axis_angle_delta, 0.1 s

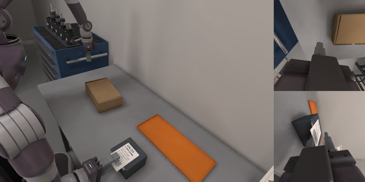R 460 -376 90, 92 35 -17, 16 6 98, 35. L 441 320 191, 1 -1 -100, 0 -100 1, 0. Base. Camera 375 -708 683, 32 74 -59, 94 -33 9

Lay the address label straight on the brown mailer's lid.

right position: 0.0 0.0 0.1; gripper: 0.0
left position: 0.0 0.0 0.0
base: 0.0 0.0 0.0
